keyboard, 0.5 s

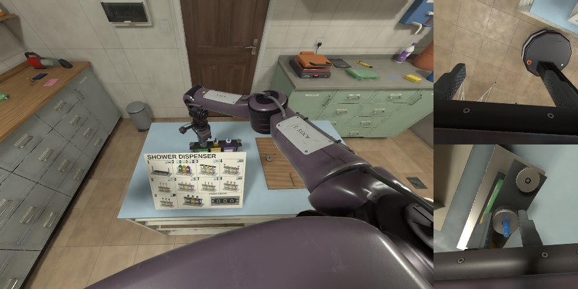R -75 604 483, 0 100 1, -59 -1 81, 34. L -540 295 38, 0 100 0, 95 0 30, 110. Base. Head -17 52. Camera 753, 0 79 61, 100 0 0

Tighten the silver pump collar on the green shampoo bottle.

R> w1 e1 x10
